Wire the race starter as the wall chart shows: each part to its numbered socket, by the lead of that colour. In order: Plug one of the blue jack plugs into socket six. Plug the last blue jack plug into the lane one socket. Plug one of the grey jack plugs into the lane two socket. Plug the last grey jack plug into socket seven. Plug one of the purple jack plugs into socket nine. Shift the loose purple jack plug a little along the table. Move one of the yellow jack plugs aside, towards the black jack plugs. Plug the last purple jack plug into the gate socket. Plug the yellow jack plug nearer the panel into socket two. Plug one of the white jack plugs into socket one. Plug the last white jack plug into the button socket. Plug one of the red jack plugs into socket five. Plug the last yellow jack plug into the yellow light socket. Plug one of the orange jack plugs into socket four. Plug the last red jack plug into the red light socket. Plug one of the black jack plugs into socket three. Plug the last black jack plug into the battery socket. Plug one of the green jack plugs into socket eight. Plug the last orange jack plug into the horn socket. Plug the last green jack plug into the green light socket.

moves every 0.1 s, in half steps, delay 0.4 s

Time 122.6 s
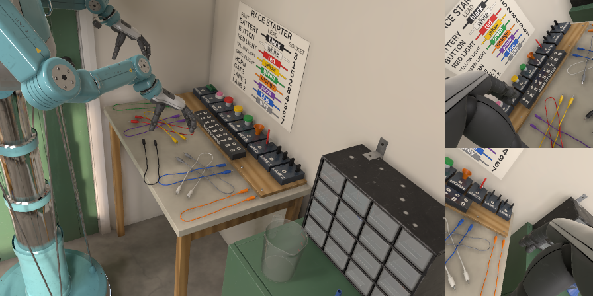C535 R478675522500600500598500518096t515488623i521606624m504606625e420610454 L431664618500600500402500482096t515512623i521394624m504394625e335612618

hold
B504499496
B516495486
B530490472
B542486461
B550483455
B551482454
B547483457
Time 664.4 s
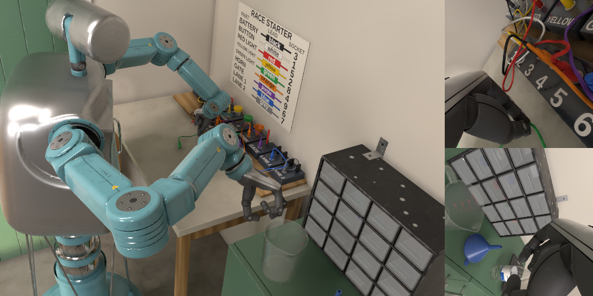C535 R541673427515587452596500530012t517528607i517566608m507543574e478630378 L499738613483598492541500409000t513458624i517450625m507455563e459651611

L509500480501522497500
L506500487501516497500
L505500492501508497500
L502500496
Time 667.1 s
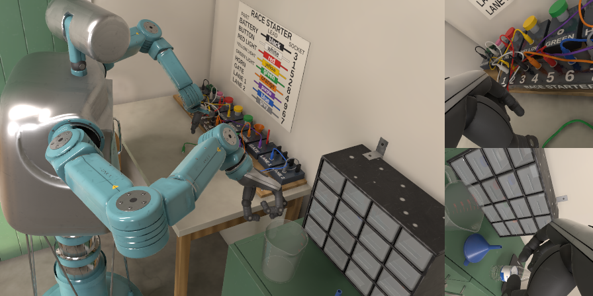C535 R541673427515587452596500530012t517528607i517566608m507543574e478629378 L493727606492600502479500402020t514478624i516429626m506457574e443645622

L501500497
hold
Li500499500
Lt500505501i500493501
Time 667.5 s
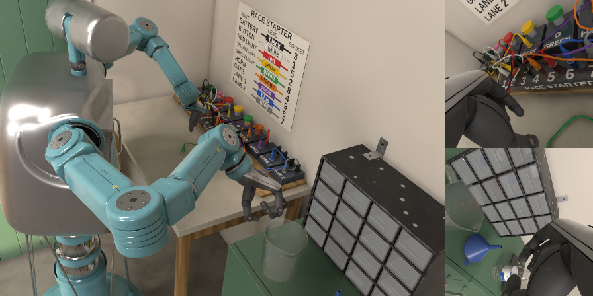C535 R541674427515587452596500530012t517528607i517566608m507543574e478630378 L492725606493600502474500404019t515477624i515429626m506457574e440644624

Lt500517502i500481502
Lt500525501i500475500
Lt501526498i501476496
Lt500520497i500484496
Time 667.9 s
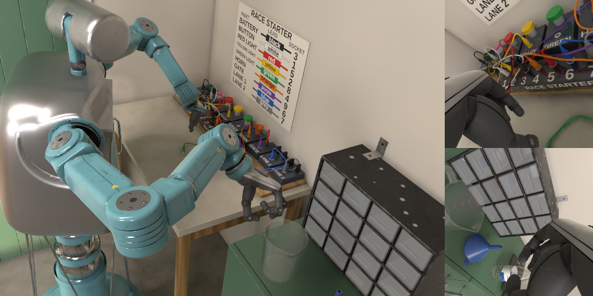C535 R541674427515587452596500530012t517528607i517566608m507543574e478630378 L492725605493600502474500403020t515477624i515428626m506457574e441644624

Li500491497
hold
Li500498499
hold
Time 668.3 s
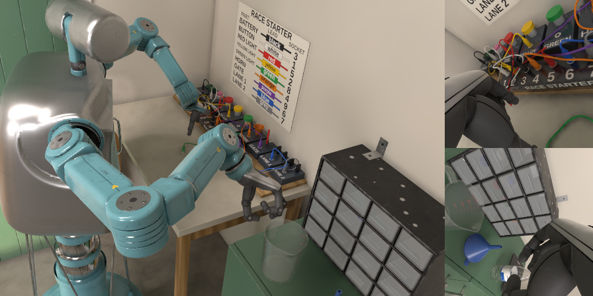C535 R541674427515587452596500530012t517528607i517566608m507543574e478630378 L492725605493600502474500403060t515504625i515401626m506457574e441644624

hold
L498500501500504500500t500493502i500503501
L498500501500512500500t500488501i500508500
L498500501499520498500t500485500i500511500
L496500501499528498500t500489497i500510496
L494500502498532497500t500491493i500510489e458512516
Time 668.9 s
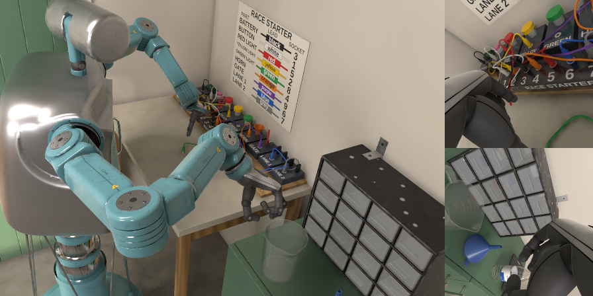C535 R541674427515587452596500530012t517528607i517566608m507543574e478630378 L492725605493600502474500403070t515512623i515398625m506457574e441644624

L494500502498534497500t501489486i501511483
L494502502498534497500t501490485i501510486
L496502501498534497500t501490489i501510493
L496502501497534495500t501489495i501510498e450510511
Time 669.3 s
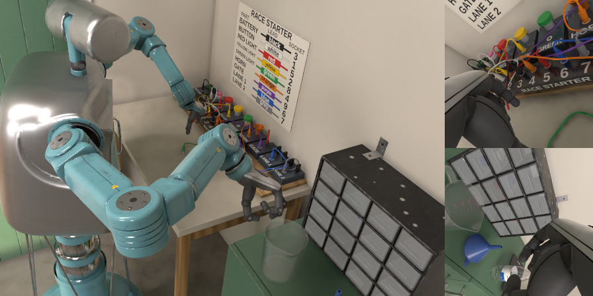C535 R541674427515587452596500530012t517528607i517566608m507543574e478630378 L492725605494600502461500408048t515496624i515411625m506457574e437644625

L496502501497532495500t500493499i500505500
L494502502497532495500t501494500i501505500
L494500502496534498500t499502500i500501500
L494502502495534496500t500500499i501504499m500500498
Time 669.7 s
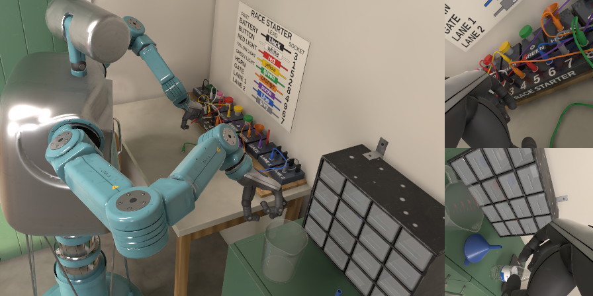C535 R541674427515587452596500530012t517528607i517566608m507543574e478630378 L491725606497600502438500421028t516483608i516425608m506457574e427646629

L496502501495534496500t500501500i500502500m501500500
L494504502493534497500t501496500m500500501
L494504502491532497500m500500501
L494504502491532497500t500496499i500504499m500500499
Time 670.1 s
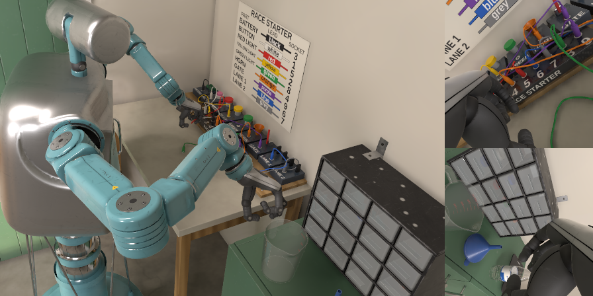C535 R541674427515587452596500530012t517528607i517566608m507543574e478630378 L489726606500600500421500439016t517476607i517432608m506457574e416647631

L494506499491532497500t500499500i500500501m500499500
L494508499489532498500t500499499i500501499m500499500
L493508500487532499500t500499500i500498500m500500501
L492508503484530498500
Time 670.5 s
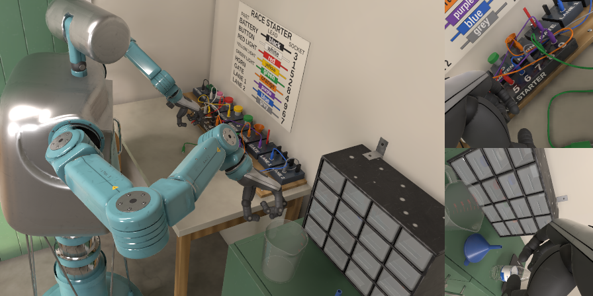C535 R541674427515587452596500530012t517528607i517566608m507543574e478630378 L488727606502600495408500461014t517474607i517434608m506457574e406648631

L494508502484530498500t500500501
L494510502483528499500
L493512500483526499500
L493514500481524500500
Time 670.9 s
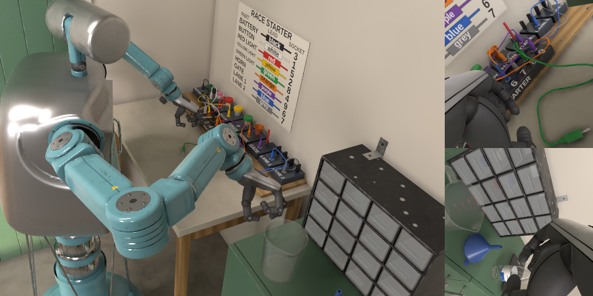C535 R541674427515587452596500530012t517528607i517566608m507543574e478630378 L487728605501599486401499484012t517472606i518435607m506456574e401648631

L494516499479524504500
L494520499474520505500
L496524498470514505500
L497526499469500504500
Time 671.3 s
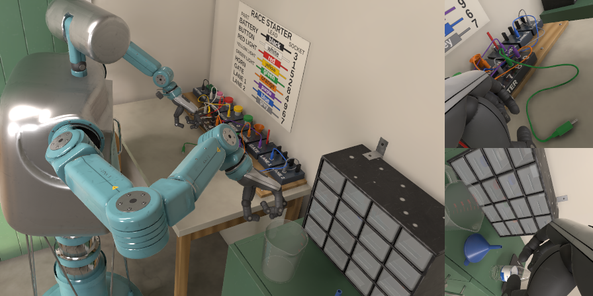C535 R541674427515587452596500530012t517528607i517566608m507543574e478630378 L485730605498597474400499505012t517472607i518434607m506456575e401648631

L500528500471488502500e517528496
L500526500478482503500
L499522498482482502500
L502516499488484500500
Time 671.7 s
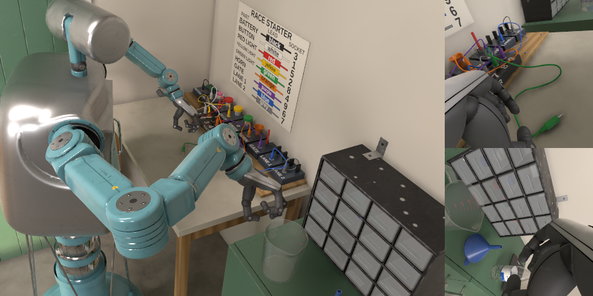C535 R541674427515587452596500530012t517528607i517566608m507543574e478630378 L484734604490590457402498519012t517472607i518434607m506456575e408650631

L500512500493488500500
L498506501496492501500
hold
hold
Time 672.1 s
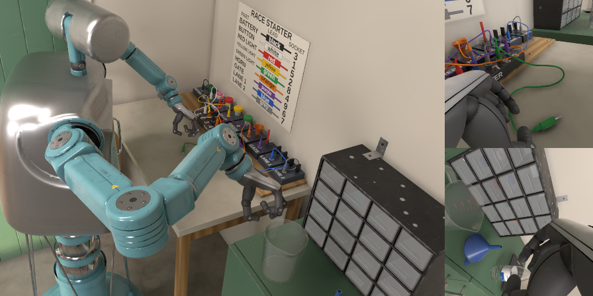C535 R541674427515587452596500530012t517528607i517566608m507543574e478630378 L484739604494581441400500509012t517472607i518434607m506456575e410655630

hold
L501502490
L501504480e494508499
L502510470e496516498
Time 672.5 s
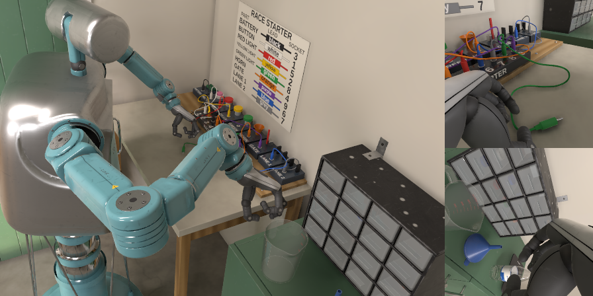C535 R541674427515587452596500530012t517528607i517566608m507543574e478630378 L484741604498578438400499503012t517472607i518434607m506456575e409657630

L500516464e498516497
L502522463e502518496
L502526470e504522495
L501522483
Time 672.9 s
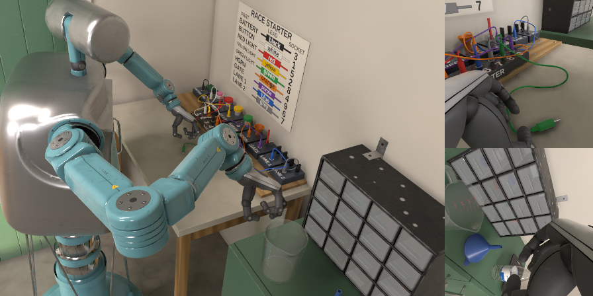C535 R541674427515587452596500530012t517528607i517566608m507543574e478630378 L485741601498578438400500503012t517472607i518434607m506456575e408658630

L500516493
L501512497
L499512498
hold
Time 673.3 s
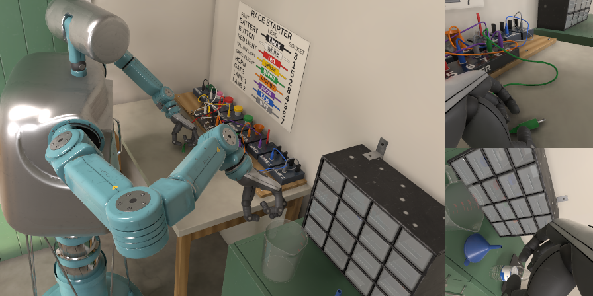C535 R541674427515587452596500530012t517528607i517566608m507543574e478630378 L485746594498578438400499503012t517472607i518434607m506456575e408662629

L500506500
Lt500497500i500502500
Lt500495500i500504501
hold
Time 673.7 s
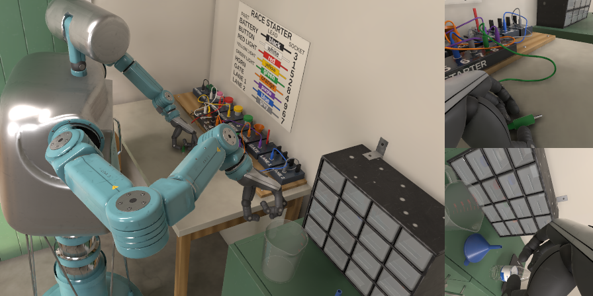C535 R541674427515587452596500530012t517528607i517566608m507543574e478630378 L485748593498578438400500503012t518472606i518434607m506456575e409664628

Li500504501
Li500505500
Lt499499500i500505500
Lt499498500i500505500
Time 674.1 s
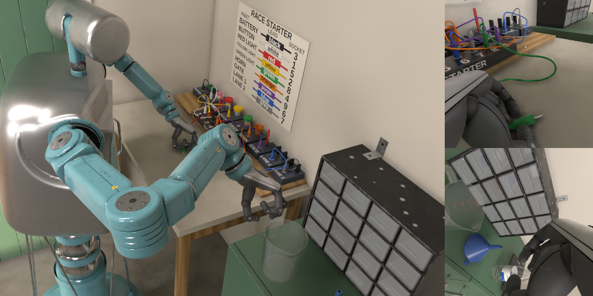C535 R541674427515587452596500530012t517528607i517566608m507543574e478630378 L485748593498578438400500503009t518470606i518435607m506456575e409664628

Lt499497500i500504500
Lt499500499i500501499
Lt500497498i501504498m500500497
Lt500493496i501507496
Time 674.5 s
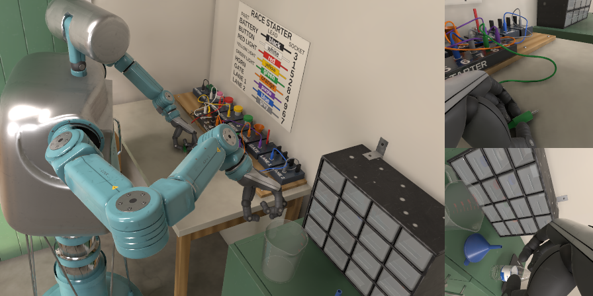C535 R541674427515587452596500530012t517528607i517566608m507543574e478630378 L485748593498578438400500503003t518467606i518440607m506457574e409664628

Lm500500497
Lt500492497i501508497m500500497
Lt501492497m500500497
Lm500500497
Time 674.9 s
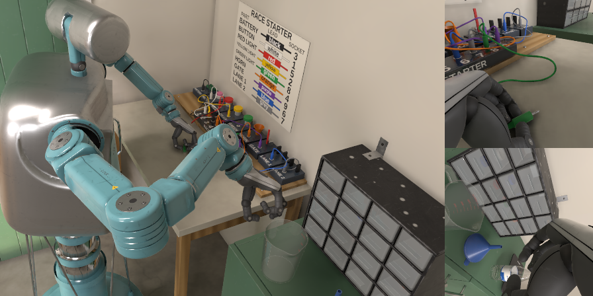C535 R541674427515587452596500530012t517528607i517566608m507543574e478630378 L485748593498578438400500503002t518466606i519442607m506456574e409664628

Lm500500497
hold
L497504499i502508496m500500497
L497496499
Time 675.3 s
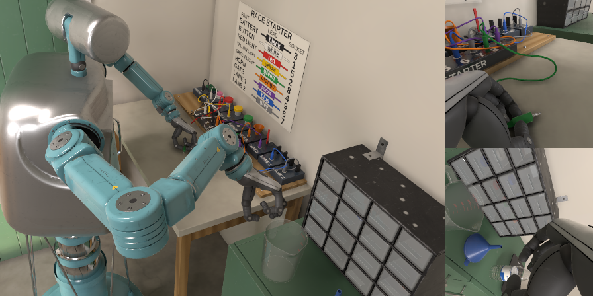C535 R541674427515587452596500530012t517528607i517566608m507543574e478630378 L485748593498578438400500503000t518465605i519443607m507456569e409664628

L500482500m500500497e489494502
L508460505t501493497i500507496m500499498e483486504
L513442508503502501500t501496499i500504498m500499498e487474506
L529422515518514498500t501497499i500504498
L543410522536526496500
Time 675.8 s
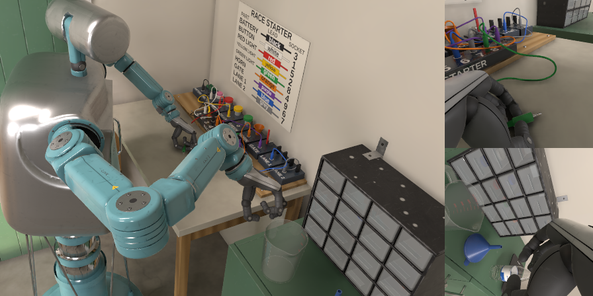C535 R541674427515587452596500530012t517528607i517566608m507543574e478630378 L485748593498578438400499503000t518465605i519443607m507456565e409664628

L554412527548532493500t501495498i501505497
L558418531553536489500t501497499i501503498
L560428533555538486500
L559438536555538481500
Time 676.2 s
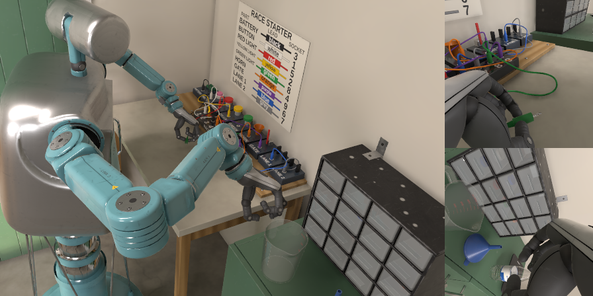C535 R541673427515587452596500530012t517528607i517566608m507543574e478630378 L488736595496582442400500507001t518465606i519443608m507455563e407659630

L559448536551538476500
L558456534549538473500t500496499i500505498
L557462532549538468500
L553470534548540467500t501494498i501506497
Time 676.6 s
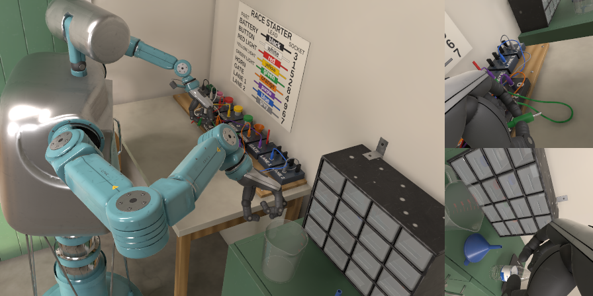C535 R541674427515586452596500530012t517528607i517566608m507543574e478630378 L500719603492597479406500533001t518465606i519443608m507455562e413655630

L555478536544540464500t501493497i501506496
L553486537540538459500t501492497i501507496
L551498538538538456500t501491496i502509496
L551508538533538455500t501490495i502509495
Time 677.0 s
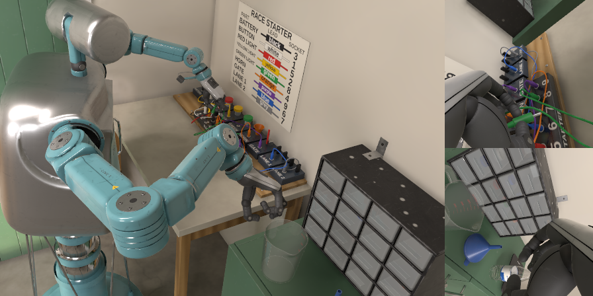C535 R541674427515587452596500530012t517528607i517566608m507543574e478630378 L513709612512598516419500558001t518465606i518443608m507455562e419654630

L547524536527536456500t501491496
L542536535524530460500t501492496i501508495e510564482
L533550529520522468500t501491496i501509495e514580474
L521564522511514481500t501492496i501508495
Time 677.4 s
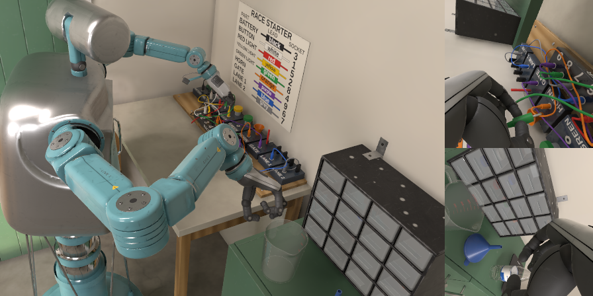C535 R541674427515587452596500530012t517528607i517566608m507543574e478630378 L526705621546581536440500580000t518464606i519443608m507455562e421656629

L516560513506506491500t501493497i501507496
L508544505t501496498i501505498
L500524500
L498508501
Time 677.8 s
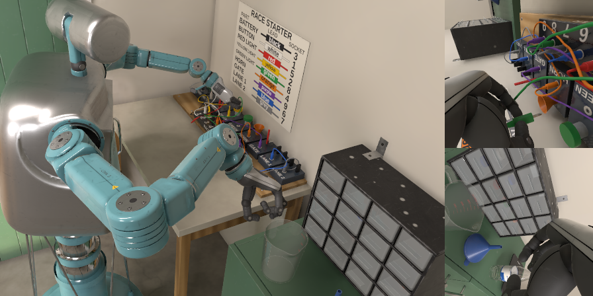C535 R541674427515587452596500530012t517528607i517566608m507543574e478630378 L537712628574558534459500591000t517464606i519444608m507455562e423669625

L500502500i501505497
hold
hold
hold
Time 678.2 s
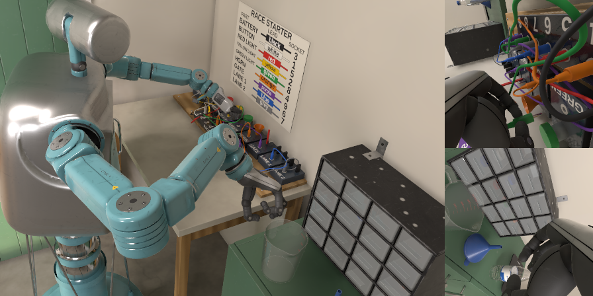C535 R541674427515587452596500530012t517528607i517566608m507543574e478630378 L539721629577554533461500592000t518465606i519444608m507455562e426677621

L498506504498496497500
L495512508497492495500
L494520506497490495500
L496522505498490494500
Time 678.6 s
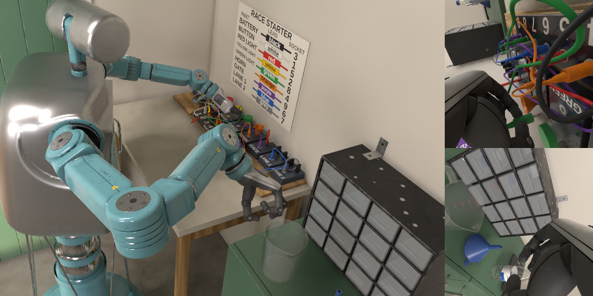C535 R541674427515587452596500530012t517528607i517566608m507543574e478630378 L539722629577554533461499592001t518465606i519444608m507455562e426677621

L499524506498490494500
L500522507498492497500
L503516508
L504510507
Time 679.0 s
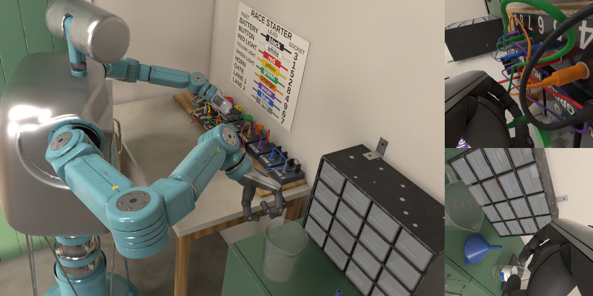C535 R541674427515587452596500530012t517528607i517566608m507543574e478630378 L538724631577553536457502590001t518465606i519444608m507455562e425679620

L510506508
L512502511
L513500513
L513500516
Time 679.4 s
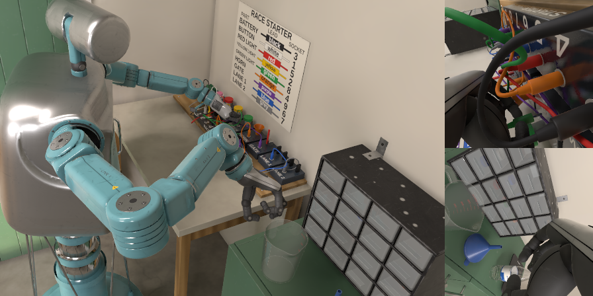C535 R541674427515587452596500530012t517528607i517566608m507543574e478630378 L538728632577551539452504588001t518465606i519444608m507455562e425683618

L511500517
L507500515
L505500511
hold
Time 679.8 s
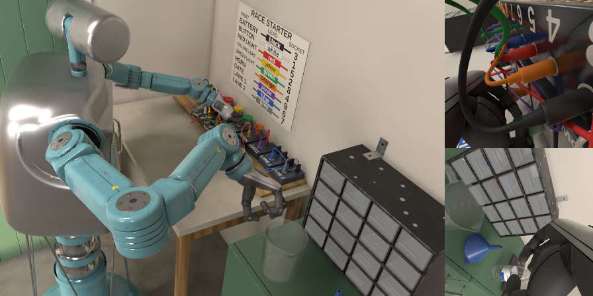C535 R541674427515587452596500530012t517528607i517566608m507543574e478630378 L540729634577551539452505588001t518465606i519444608m507455562e428684617

L501500497
L497498492
L496500486
L496500479
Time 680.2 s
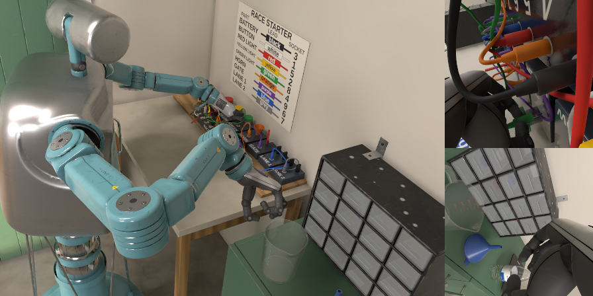C535 R541674427515587452596500530012t517528607i517566608m507543574e478630378 L542729638577551539452504588001t518465606i519444608m507455562e432684615

L495498477e485494510
L494498480e485492510
L496498483499500498500e492496505
L498500489e494500502
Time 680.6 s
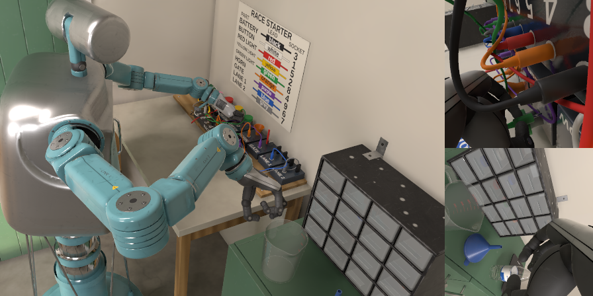C535 R541674427515587452596500530012t517528607i517566608m507543574e478630378 L541729636577551539452504588001t518465606i519444608m507455562e430684616

L499500496
hold
hold
L500500500
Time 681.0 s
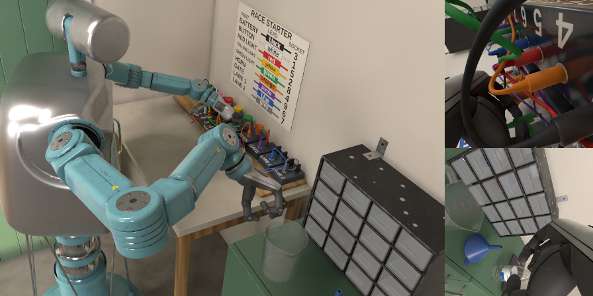C535 R541674427515587452596500530012t517528607i517566608m507543574e478630378 L541729632577551539452505588001t518465606i519444608m507455562e428683617

L502504499
L501506497
L499506498500502500500
L498504501503512498500
L498504501504524495500
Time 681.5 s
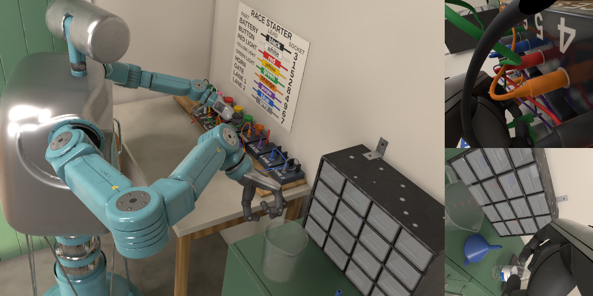C535 R541674427515587452596500530012t517528607i517566608m507543574e478630378 L540729631577551539452505588001t518465606i519444608m507455562e427683617

L498502501504528495500
L498500501504528495500
L498502501502518496500
hold
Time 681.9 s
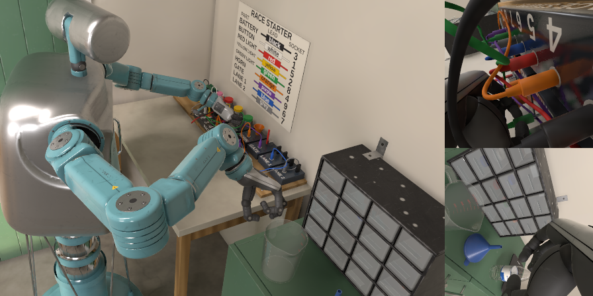C535 R541674427515587452596500530012t517528607i517566608m507543574e478630378 L540730631580549535458504591001t518465606i519444608m507455562e428685616

L500502500
hold
hold
L500502500501492502500t501494497i501506497
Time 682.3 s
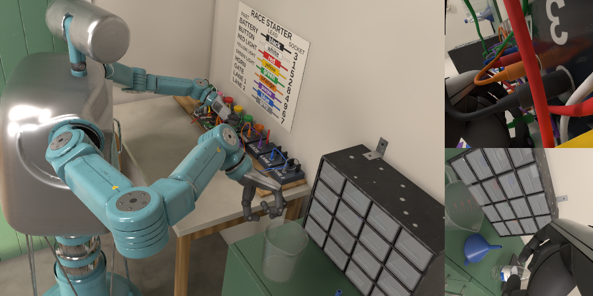C535 R541674427515587452596500530012t517528607i517566608m507543574e478630378 L540730630586546522473504596001t518465606i519444608m507455562e434686613

L500504500498486501500
L499504498498482501500
L501504497498480501500t501493497
L502504499497480502500t501492497i501508496
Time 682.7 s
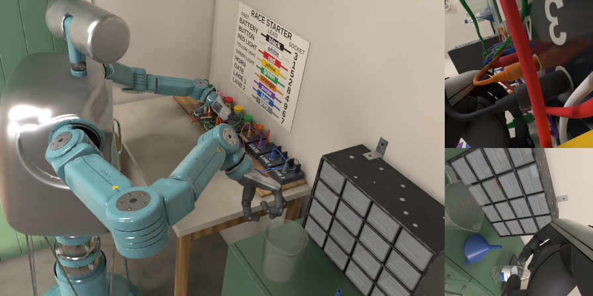C535 R541674427515587452596500530012t517528607i517566608m507543574e478630378 L540730630586546523472504596001t518465606i519444608m507455562e434686613

L502506499497480502500t502491496i502509495
L502506499498480504500t502490495i502510494
L500506500498482504500t502488494i502511493
L500508500498484504500t502487494i502512493
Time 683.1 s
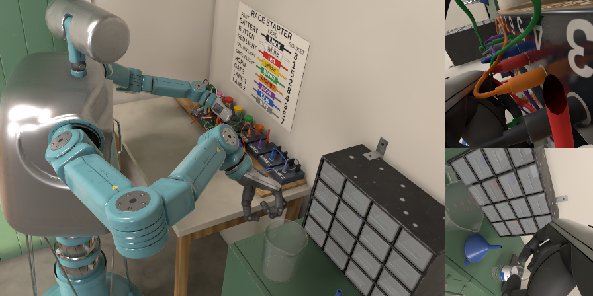C535 R541674427515587452596500530012t517528607i517566608m507543574e478630378 L540731630581547534459504591000t517465606i518444608m507455562e429687614

L502508499499488503500
hold
L498506504500498500500
hold
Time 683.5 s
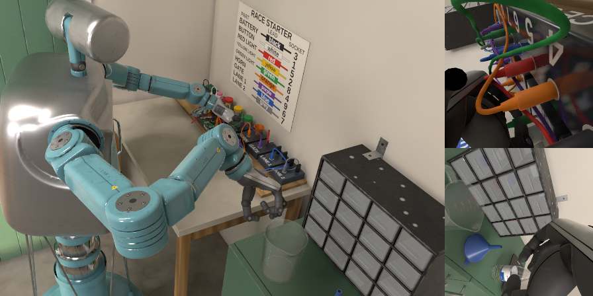C535 R541674427515587452596500530012t517528607i517566608m507543574e478630378 L540731631575550544447505584000t517465606i519444608m507455562e427685616

L498504504
Lt503488493i495510494
L499504506501504502500
L499504506501508502500t504490494i496509494
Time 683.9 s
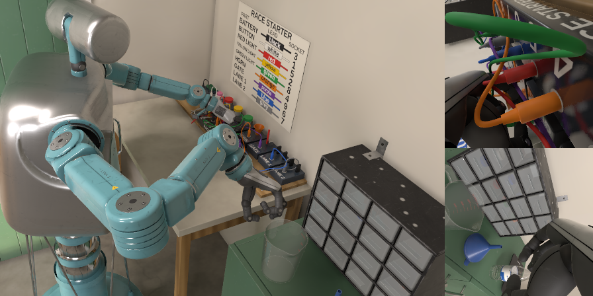C535 R541674427515587452596500530012t517528607i517566608m507543574e478630378 L540732630573550547443505582000t516465607i526444608m507455562e426684617

L501504504500510500500t503491496i499510494
L499504506500512500500t503493497i500509495
Lt503492496
Lt503491496i502510494
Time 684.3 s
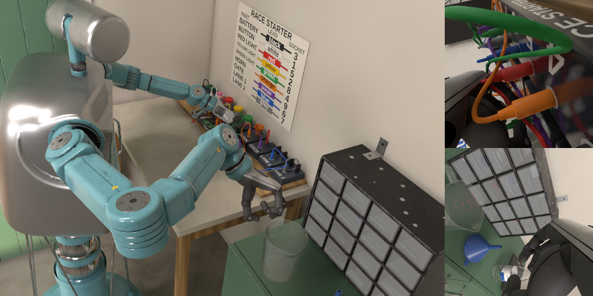C535 R541674427515587452596500530012t517528607i517566608m507543574e478630378 L540732631573551546445505583000t515464606i521443609m507455562e426685617

hold
hold
hold
hold
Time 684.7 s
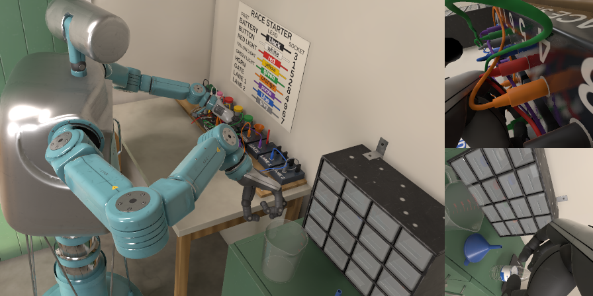C535 R541674427515587452596500530012t517528607i517566608m507543574e478630378 L540732631576551541450505587000t516464606i518443609m507455562e427686615

hold
L500502500
L500500500t502493497i501508496
Lt501498499i501503499
Lt500501500i500499500
Li500498500
L500500500t500502500i500498500
Lt500503501i500497500
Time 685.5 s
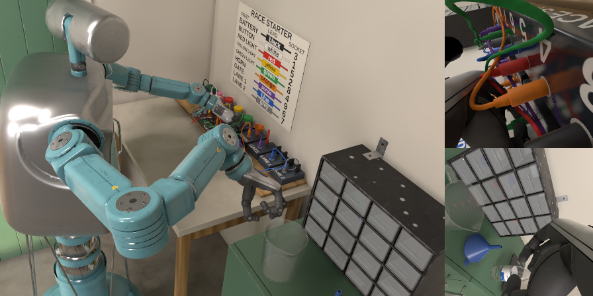C535 R541674427515587452596500530012t517528607i517566608m507543574e478630378 L540732631576551541450505586000t516464606i518443609m507455562e427686616

Lt500505501i499496500
Lt500503500i499496499m500501502
Lt501500499m500501506
Li500499499
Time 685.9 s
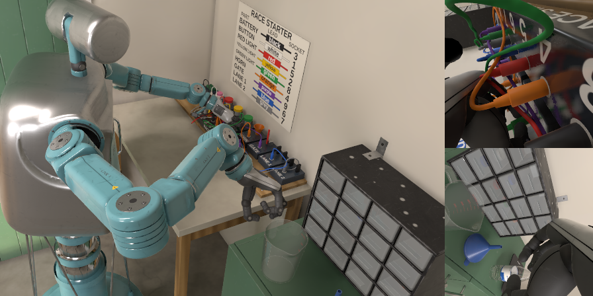C535 R541674427515587452596500530012t517528607i517566608m507543574e478630378 L540732631576551541450505586002t516465606i518441609m507455562e427686616

Lt501502500i500498499m500500506
L499500498t501504500i500497499m500500506
L497500495t501503500i500498500
L498500494t500506501i499495500m500500503
